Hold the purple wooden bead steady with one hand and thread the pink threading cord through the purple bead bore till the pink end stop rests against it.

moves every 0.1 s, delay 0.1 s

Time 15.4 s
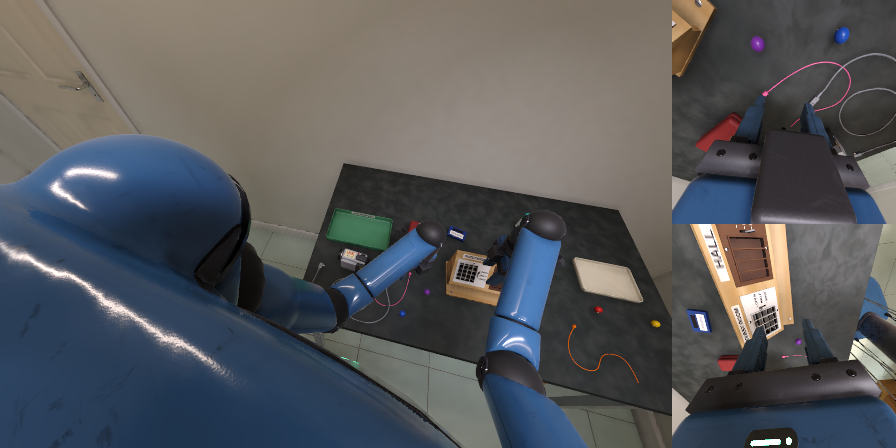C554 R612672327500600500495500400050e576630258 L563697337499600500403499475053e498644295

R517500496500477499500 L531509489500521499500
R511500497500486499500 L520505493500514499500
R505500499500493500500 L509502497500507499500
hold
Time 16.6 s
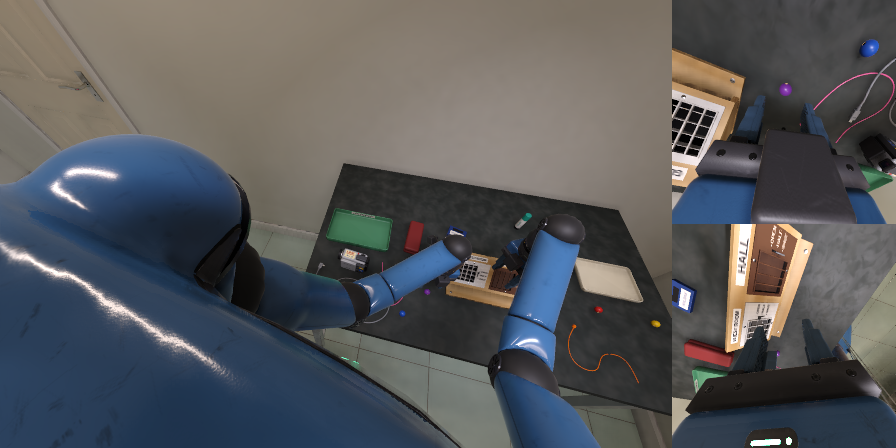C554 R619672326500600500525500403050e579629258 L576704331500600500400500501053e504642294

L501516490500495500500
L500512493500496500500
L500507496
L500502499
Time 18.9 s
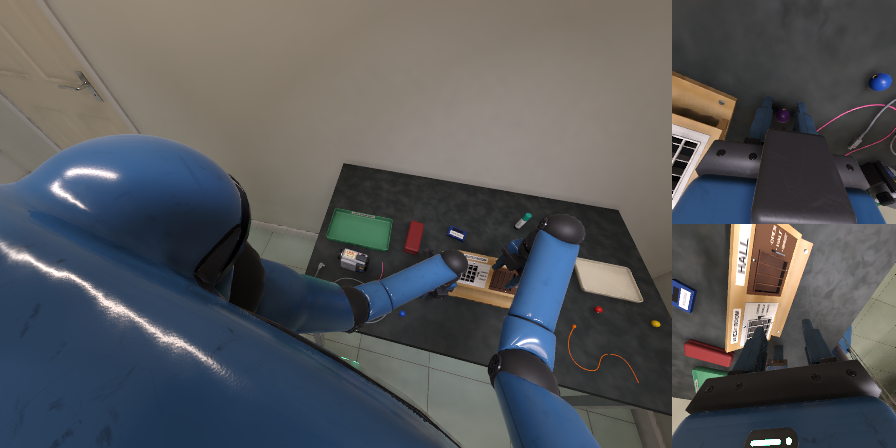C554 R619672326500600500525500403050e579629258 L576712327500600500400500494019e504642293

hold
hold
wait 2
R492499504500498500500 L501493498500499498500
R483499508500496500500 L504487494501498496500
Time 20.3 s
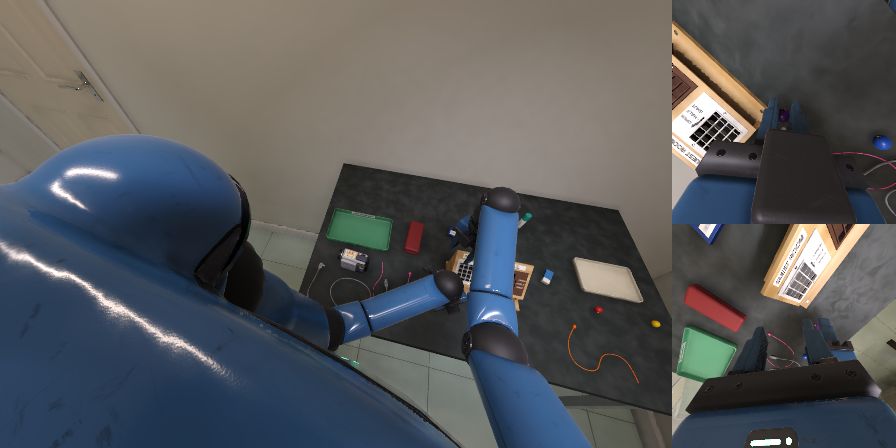C554 R587671346500600499552499415046e565623270 L589704314542590513414544476019e487650281

R455516509500489501500 L522496483507491479500
R455520503500489500497 L523496485508491479500
R454526496501489500500 L522496486509490479500
R454531492501489500500 L521496486510490480500
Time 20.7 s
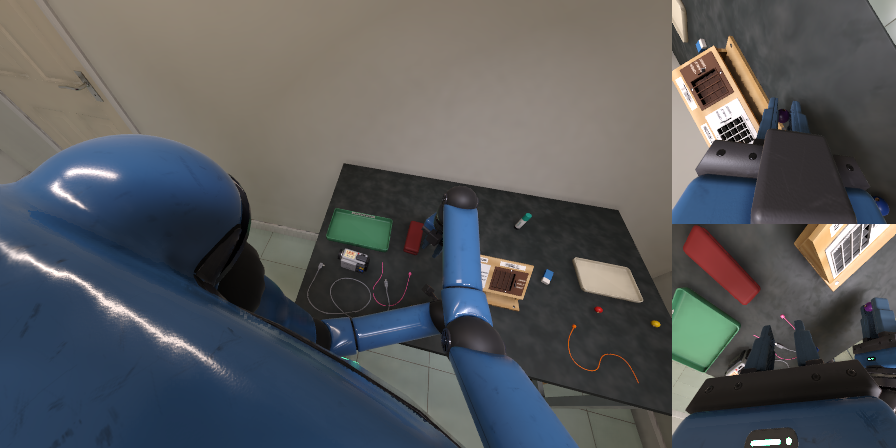C554 R568679349500600499566499425030e556626269 L599702307564570530436571471019e483651277

R457531489500490500500 L520496486509491482500
R460530487500492501500 L519496487508492484500
R462531487500492501500 L517497489508493484500
R462531487500491500500 L516497489508493484500
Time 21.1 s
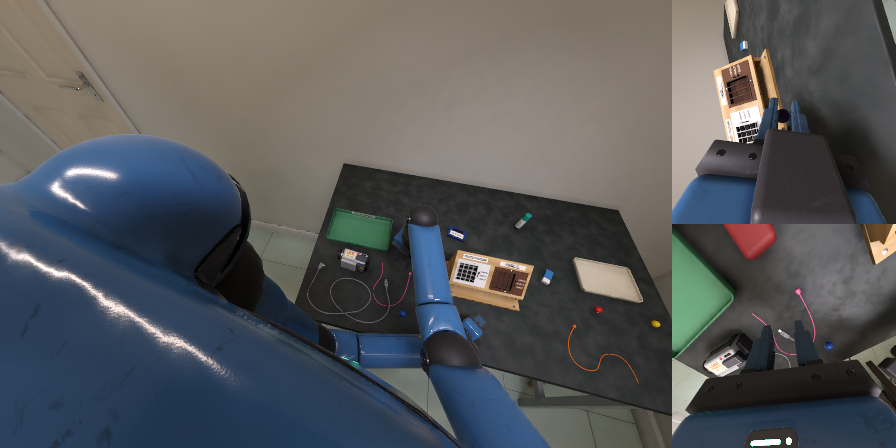C554 R549693344500600499576500435030e548632264 L608701301575546547461589475019e489650274

R468526490500493500500 L514496491507494487500
R477518493500495501500 L510496493505495491500
R487510497 L506497496502497494500
R495504499500499500500
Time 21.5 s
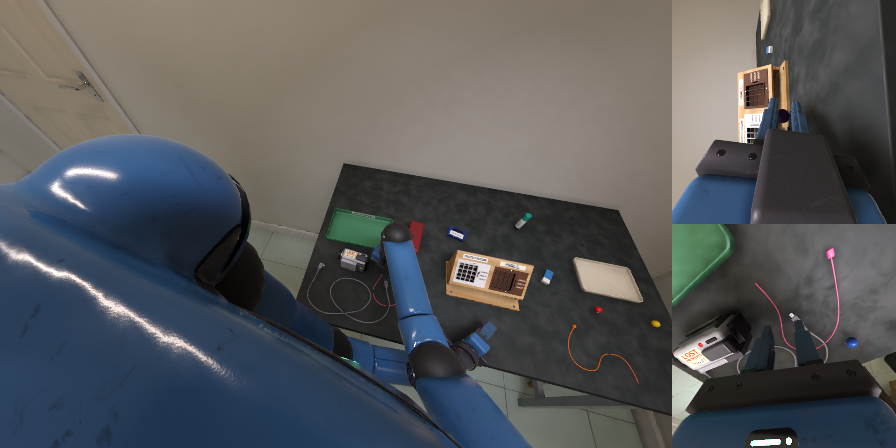C554 R536703340500600499582500443030e543633262 L613699297577528557478596481019e497647271

L500500501500500500500
hold
hold
hold
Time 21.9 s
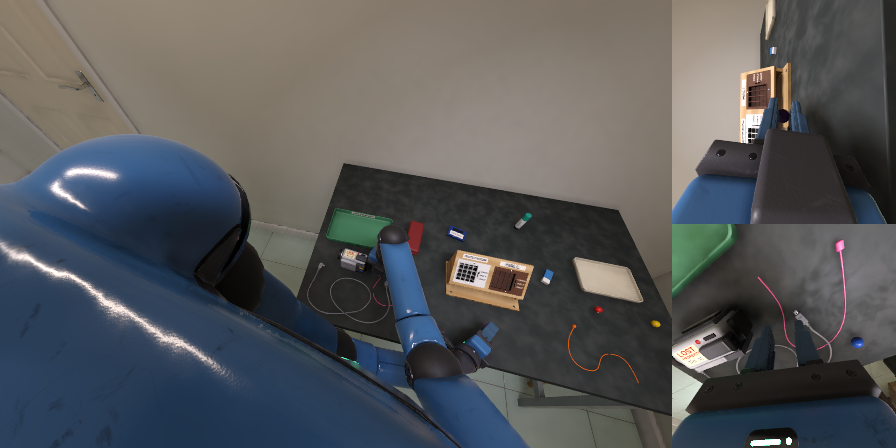C554 R536703340500600499583500444030e543633262 L614699297577528557479596481019e497647271

R500505500501501500483
R501511501
R501516502500501500500
R501516503
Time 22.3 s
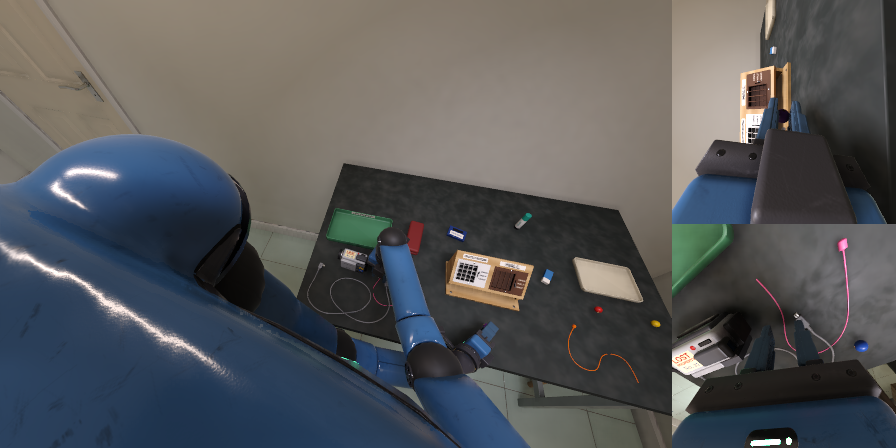C554 R536708340500600500582500442017e543632263 L613699297577528557479596481019e497647271

R500513502500501500500
R500509501
R500506500
R500504500
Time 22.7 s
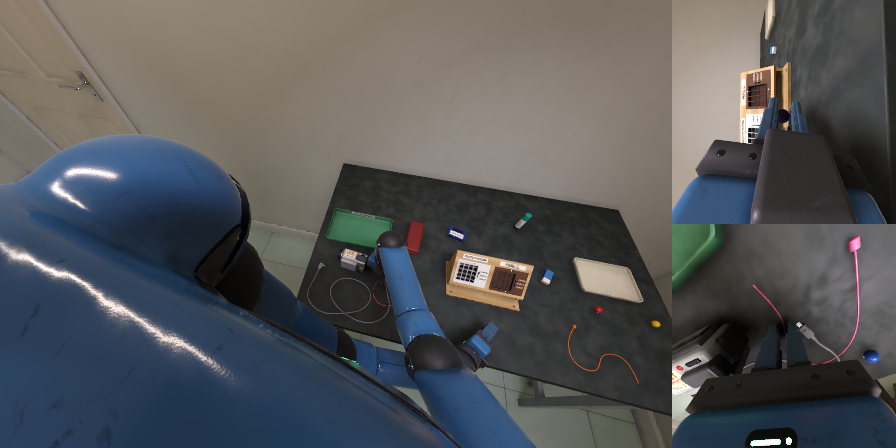C554 R536712341500600499581500442013e543630265 L613699297577528557479596481019e497647271

hold
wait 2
R500501500500500500494
hold
hold
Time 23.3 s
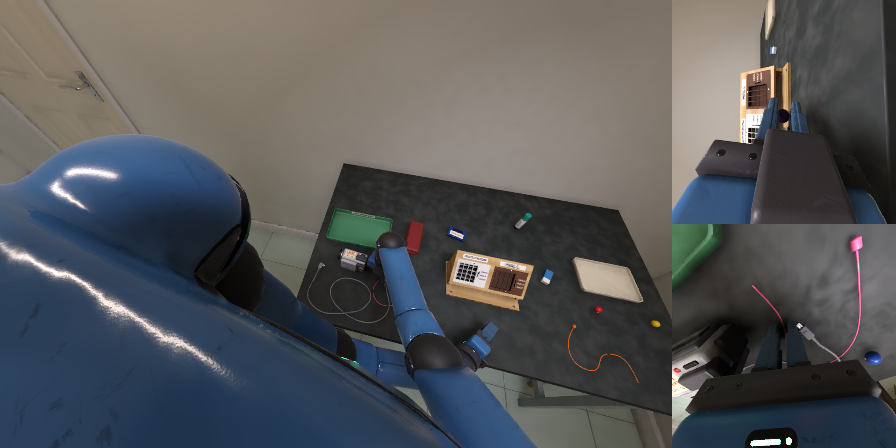C554 R536713341500600500581500442013e543630265 L613699297577528557479596481019e497647271

hold
hold
hold
hold
R500501500500500500495
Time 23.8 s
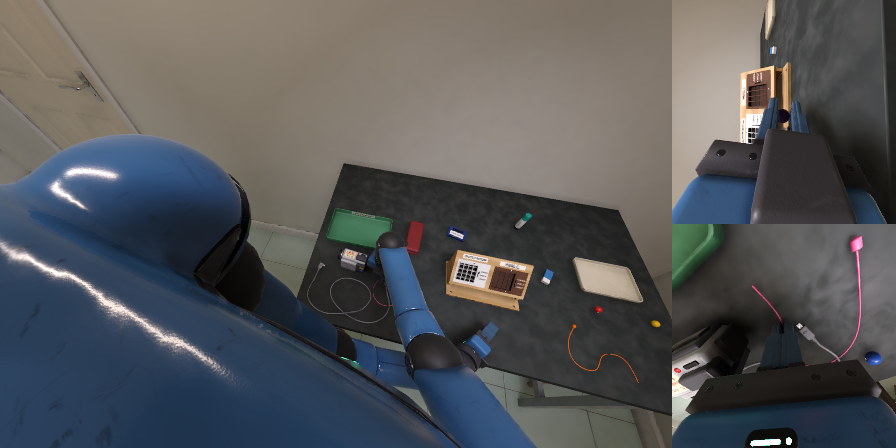C554 R536713341500600500581500442004e543630265 L613699297577528557479596481019e497647271

hold
hold
hold
R502495501
R504489503
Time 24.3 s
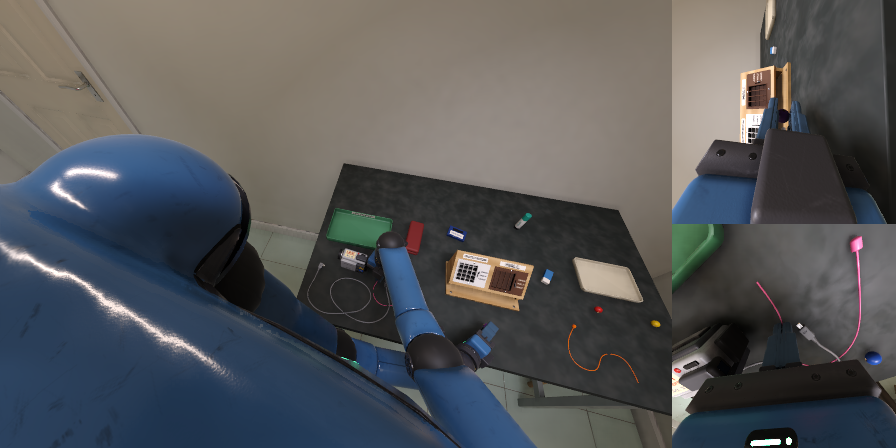C554 R536712341500600500581500442000e543630265 L613699297577528557479596481019e497647271

R507483506500501500500
R511479509500502500500
R515475513500504500500
R518472515500505500500
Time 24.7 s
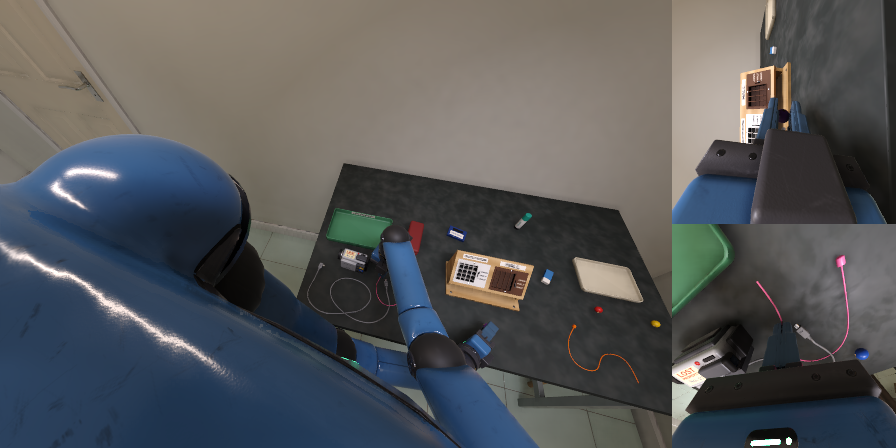C554 R540705344500600500580500440000e545629267 L613699297577528557479596481019e497647271

R519469516500505500500
R519469516500505500500
R518470516500505500500
R518472514499505500500
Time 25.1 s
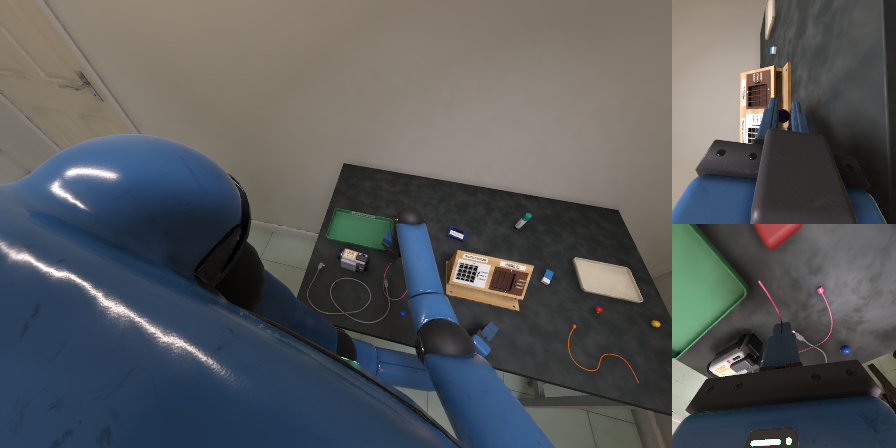C554 R548691351500600500575500434000e549623273 L613699297577528557479596481019e497647271

R514478511499504500500
R509485508500503500500
R505493504
hold
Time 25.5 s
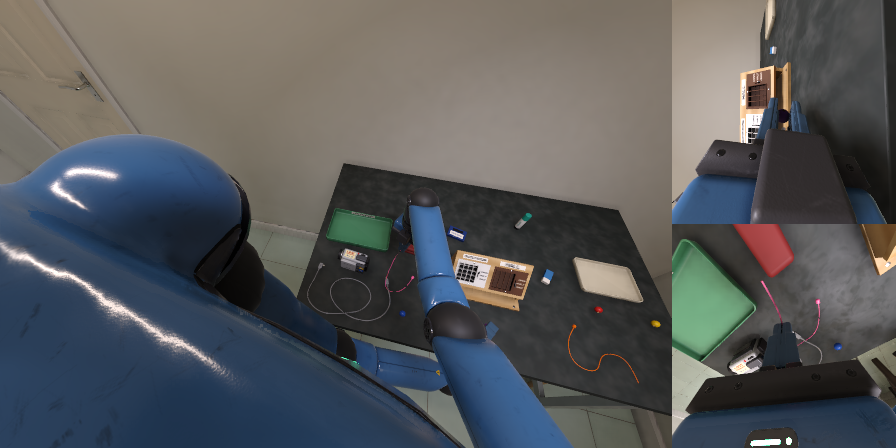C554 R554683356499600500571500430000e551618277 L613699297577528557479596481019e497647271

R500499500
R499499500
hold
hold
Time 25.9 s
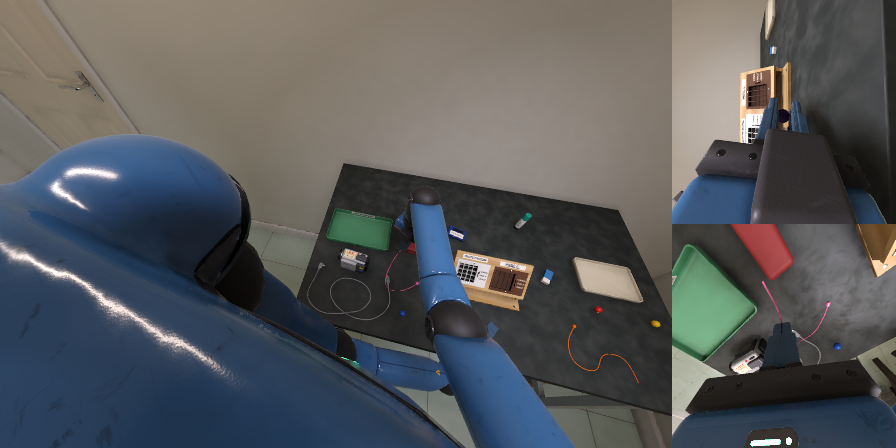C554 R554683356499600500571500430000e551618277 L613699297577528557479596481019e497647271

hold
hold
hold
hold
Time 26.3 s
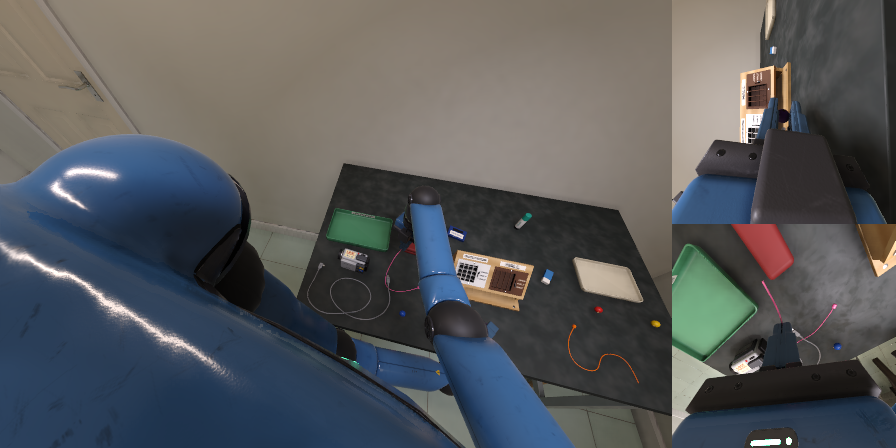C554 R554683356500600500571500430000e551618277 L613699297577528557479596481019e497647271

hold
hold
hold
hold
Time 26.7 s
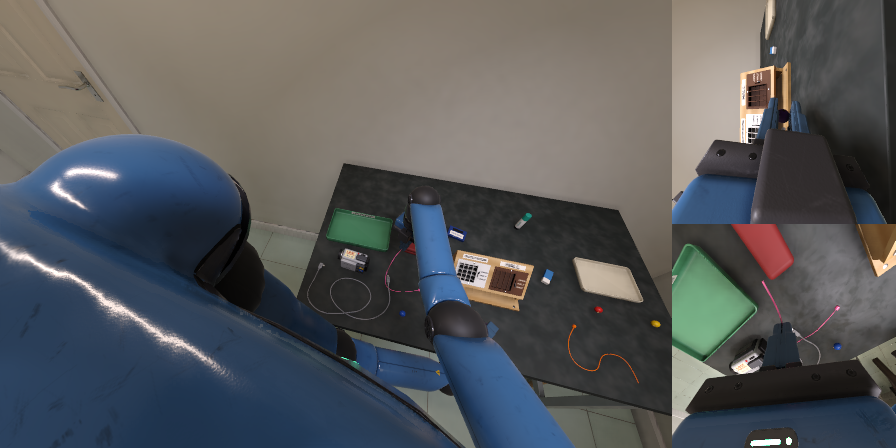C554 R554683356500600500571500430000e551618277 L613699297577528557479596481019e497647271

hold
hold
hold
hold
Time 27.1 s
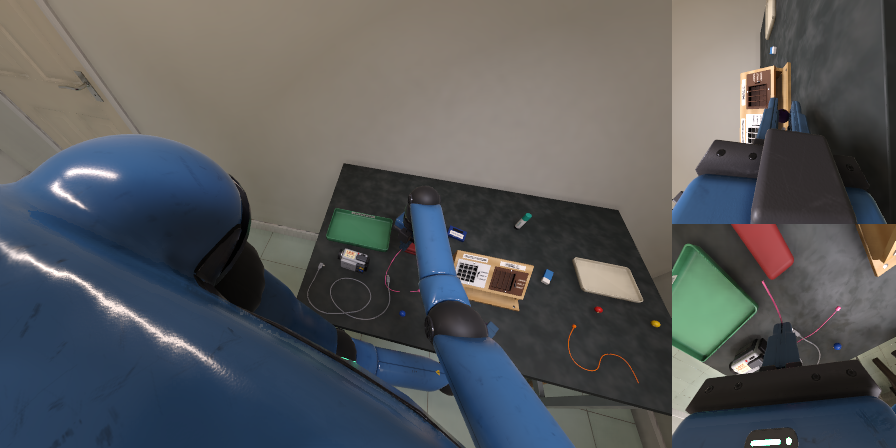C554 R554683356499600500571500430000e551618277 L613699297577528557479596481019e497647271

hold
hold
hold
hold
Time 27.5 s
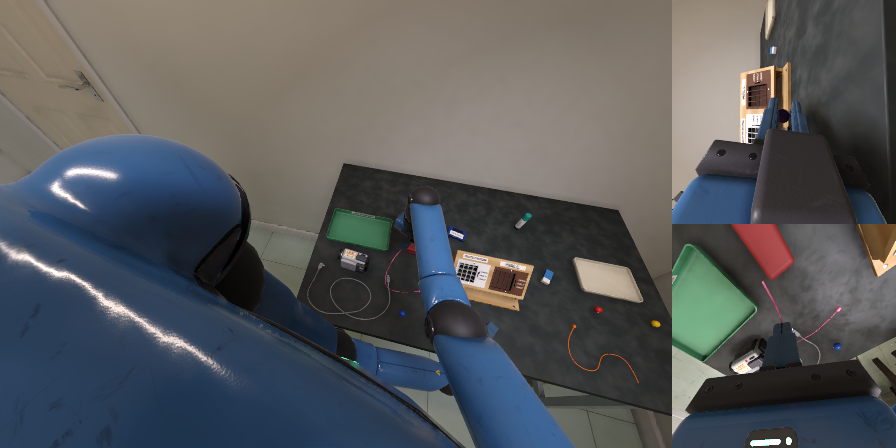C554 R554683356499600500571500430000e551618277 L613699297577528557479596481019e497647271

hold
hold
hold
hold
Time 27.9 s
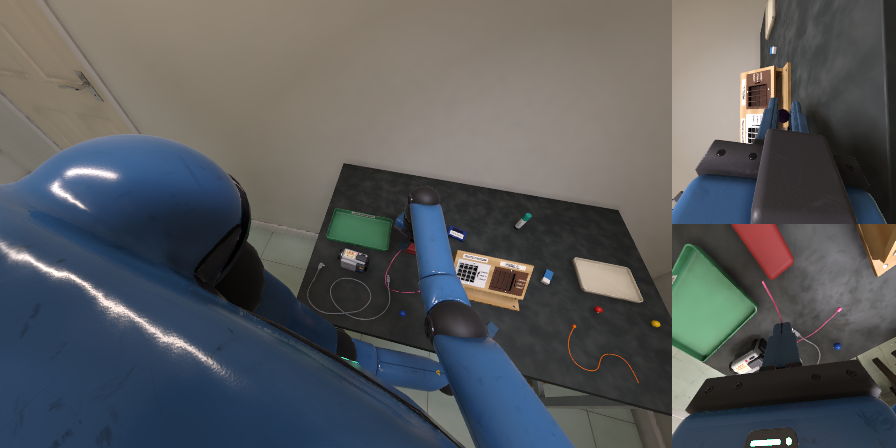C554 R554683356499600500571500430000e551618277 L613699297577528557479596481019e497647271

hold
hold
hold
hold
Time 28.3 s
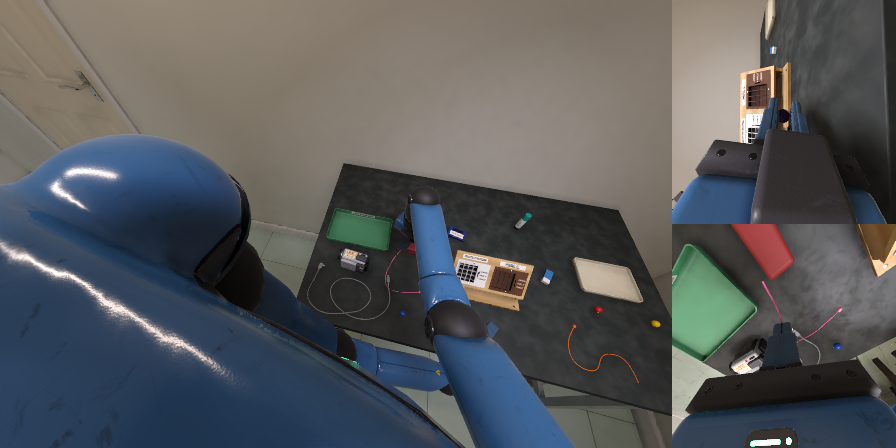C554 R554683356499600500571500430000e551618277 L613699297577528557479596481019e497647271

R498492498502501499500
R496484496505502498500
R494478494506502498500
R494475493507503498500
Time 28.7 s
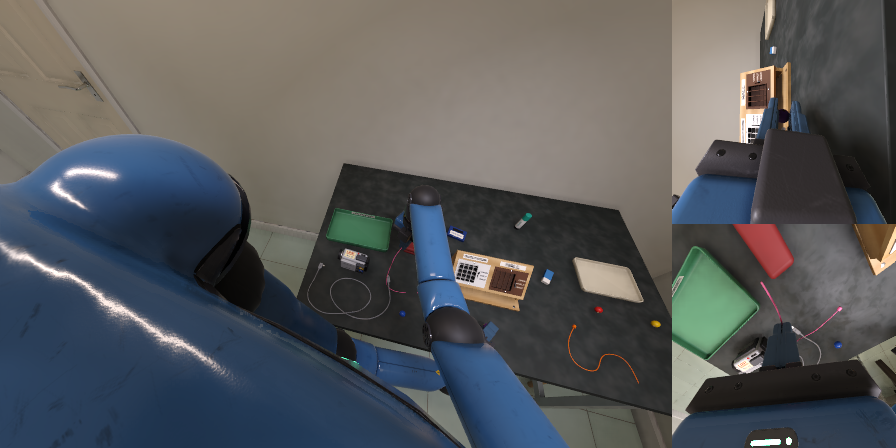C554 R553678355501600505570502429000e549624271 L613699297577528557479596481019e497647271

R494474494508504498500
R494474494507503498500
R494475494507503498500
R495476494508504498500
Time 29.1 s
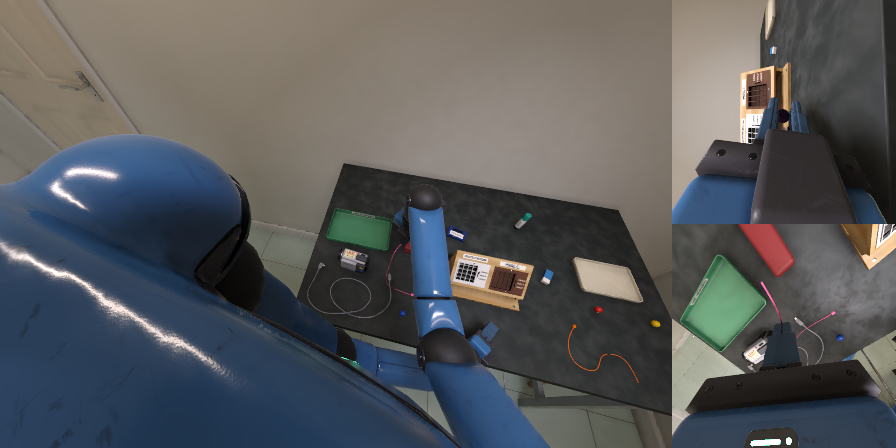C554 R550666352505599516567509426000e547630265 L613699297577528557479596481019e497647271

R495478494507504498500
R495479494507503498500
R496480494507503498500
R497480495507503498500
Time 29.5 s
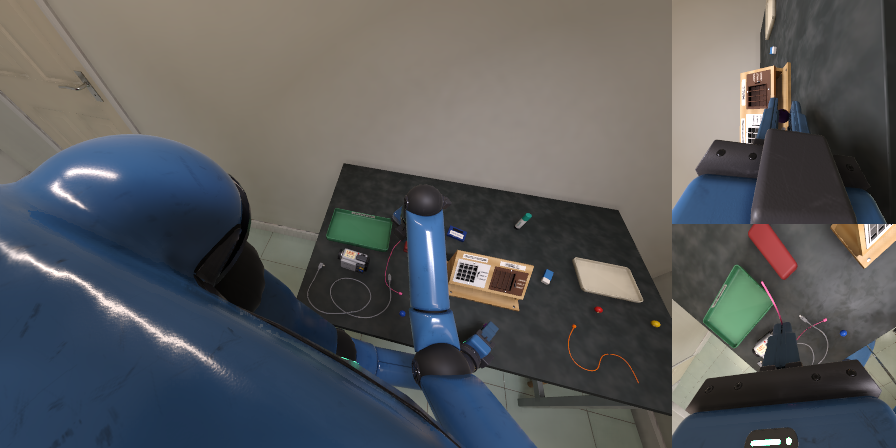C554 R548657350509596527563516424000e546634261 L613699297577528557479596481019e497647271

R497482496506503498500
R498485497505502499500
R499487498503501499500
R499487498502501499500
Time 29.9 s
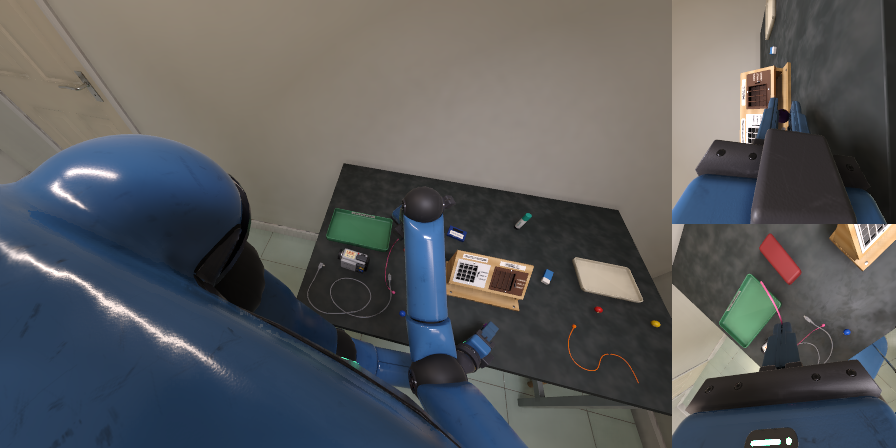C554 R547649348512593535560521423000e544635259 L613699297577528557479596481019e497647271

R499486499502501499500
R499487499502501499500
R499487499502501499500
R500488499502501500500
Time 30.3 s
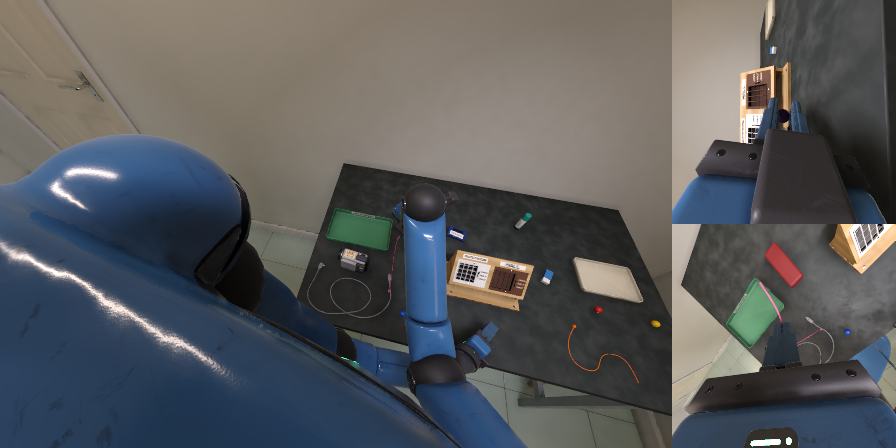C554 R547643347514591538560523423000e544635260 L613699297577528557479596481019e497647271

R500493500
hold
hold
hold
